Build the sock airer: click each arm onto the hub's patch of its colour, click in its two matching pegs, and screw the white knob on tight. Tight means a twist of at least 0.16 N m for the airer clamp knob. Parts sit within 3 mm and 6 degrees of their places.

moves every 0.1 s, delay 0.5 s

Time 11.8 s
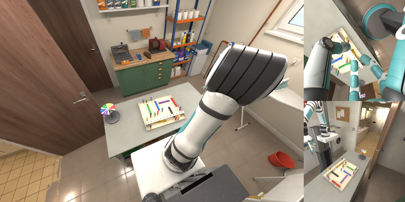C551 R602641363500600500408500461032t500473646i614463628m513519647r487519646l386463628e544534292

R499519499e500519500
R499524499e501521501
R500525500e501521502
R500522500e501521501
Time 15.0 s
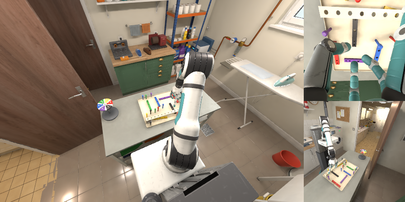C551 R556690413500600499419501558034t500475647i613463629m515520647r485520646l387463629e543557337

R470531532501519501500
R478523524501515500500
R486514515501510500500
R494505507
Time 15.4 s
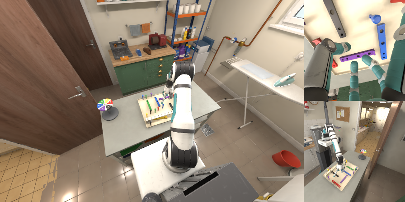C551 R540707430501600499443501582034t500475647i613463629m515520647r485520646l387463629e537575352

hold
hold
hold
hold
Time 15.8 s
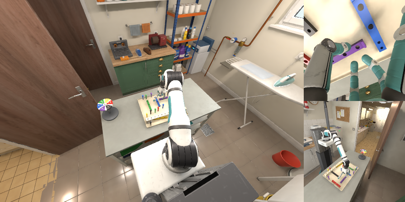C551 R529719443500600499466501594034t500475647i613463629m515520647r485520646l387463629e531594360

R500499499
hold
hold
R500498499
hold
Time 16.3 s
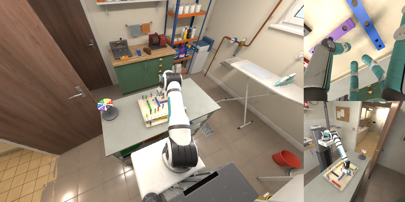C551 R528720444500600500468500595034t500475647i613463629m515520647r485520646l387463629e530597361

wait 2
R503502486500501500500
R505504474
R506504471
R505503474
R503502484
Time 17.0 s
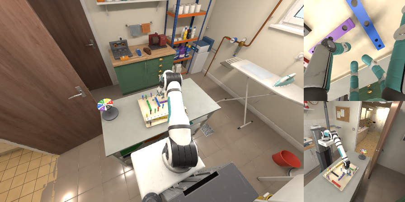C551 R528720444500600500468500595034t500475647i613463629m515520647r485520646l387463629e530597361

hold
hold
hold
hold
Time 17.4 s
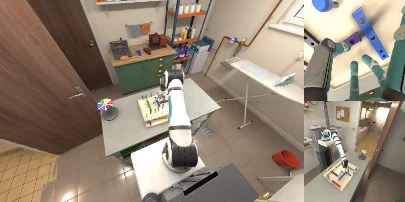C551 R530722434500600500469500595034t500475647i613463629m515520647r485520646l387463629e530591360

R501508499
R501516499t500502500m499499500r500500501
R501518499t500506500m497496500r503497501
R500514499501501500500t500509500m495493500r505494500
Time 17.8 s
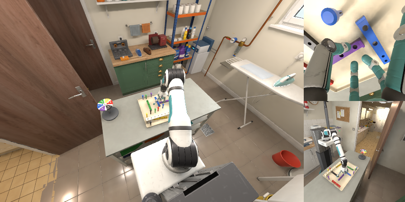C551 R530722432500600500469500595034t500475647i613463629m515520647r485520646l387463629e531588359

R500508499t500505500r506491500
R500502499500500500500t500506500r503495500
Rt500507497m496495497r503495497
Rt500520487i497501502m490485489r510486489l503501502
